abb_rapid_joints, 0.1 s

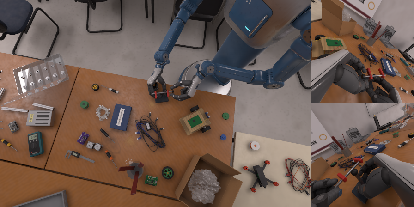R joints 1 24 -30 95 59 -22 29, 634 -19 817, 7 86 -50, 100 -8 1, 30, tips 21 41 176, 33 92 178, 9 92 178, -14 57 94, -30 56 84. L joints -13 12 -40 117 -47 -62 139, 561 22 886, 71 -51 -48, -48 -85 20, 25, tips 21 -43 176, 33 -90 178, 9 -89 178, -14 -57 94, -30 -55 84. Torso joints 534. Camera 869 260 1977, -14 -21 -97, -83 55 0
T_ROB_R: MoveAbsJ [1.4,24.3,-30.1,95.1,59.1,-22.1,29.5], vmax, fine, tool0;
T_ROB_R: g_MoveTo 29.8;
T_ROB_R: Set_thumb [21.0,41.1,176.2];
T_ROB_R: Set_index [33.4,92.4,177.7];
T_ROB_R: Set_middle [8.8,92.0,178.0];
T_ROB_R: Set_ring [-13.8,57.2,94.0];
T_ROB_R: Set_little [-30.1,55.6,84.5];
T_ROB_L: MoveAbsJ [-12.9,12.3,-40.3,117.3,-46.8,-61.7,139.0], vmax, fine, tool0;
T_ROB_L: g_MoveTo 24.9;
T_ROB_L: Set_thumb [21.3,-43.4,176.3];
T_ROB_L: Set_index [33.3,-89.9,178.1];
T_ROB_L: Set_middle [9.0,-89.3,177.7];
T_ROB_L: Set_ring [-13.8,-57.0,93.8];
T_ROB_L: Set_little [-30.4,-55.3,84.1];
Set_torso [534.4];

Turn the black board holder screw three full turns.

T_ROB_R: g_MoveTo 21.9;
T_ROB_R: Set_thumb [21.0,45.1,176.2];
T_ROB_R: Set_index [33.4,88.4,177.8];
T_ROB_R: Set_middle [8.8,86.8,178.0];
T_ROB_R: Set_ring [-13.8,57.2,94.2];
T_ROB_R: Set_little [-29.8,55.7,84.5];
T_ROB_L: g_MoveTo 25.1;
T_ROB_L: Set_thumb [21.3,-43.8,176.4];
T_ROB_L: Set_index [33.8,-89.6,178.1];
T_ROB_L: Set_middle [9.0,-89.4,177.7];
T_ROB_L: Set_ring [-13.9,-57.0,93.9];
T_ROB_L: Set_little [-29.8,-54.8,83.5];
